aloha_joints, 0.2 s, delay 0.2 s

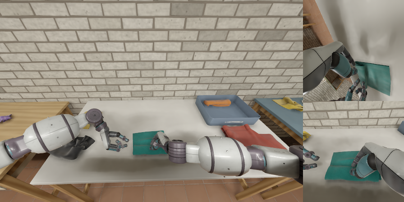R joints 70 48 -90 126 11 -61 117, 544 -4 854, 6 52 -85, 98 -19 -5, 0, tips 21 43 153, 24 74 155, 9 54 93. L joints 64 58 -67 103 108 -77 157, 550 166 874, 7 -90 -43, 69 -26 67, 1, tips 21 -43 153, 24 -74 155, 9 -54 93. Torso joints 516. Base. Head 0 38. Camera 175 0 1501, 79 0 -61, 0 -100 0
[1.125, 1.007, -1.164, 1.804, 1.878, -1.338, 2.745, 0.01, 0.021, -0.043, 0.153, 0.024, -0.074, 0.155, 0.009, -0.054, 0.093, 1.222, 0.832, -1.572, 2.206, 0.200, -1.073, 2.044, 0.00, 0.021, 0.043, 0.153, 0.024, 0.074, 0.155, 0.009, 0.054, 0.093, 0.516, 0.000, 0.000, 0.000, -0.001, 0.663]

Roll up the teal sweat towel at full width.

[1.166, 1.050, -1.182, 1.935, 1.646, -1.242, 2.664, 0.01, 0.022, -0.042, 0.153, 0.024, -0.074, 0.155, 0.009, -0.054, 0.093, 1.281, 0.840, -1.582, 2.225, 0.264, -1.102, 1.994, 0.01, 0.021, 0.043, 0.153, 0.024, 0.073, 0.155, 0.009, 0.054, 0.093, 0.516, 0.000, 0.000, 0.000, -0.001, 0.663]
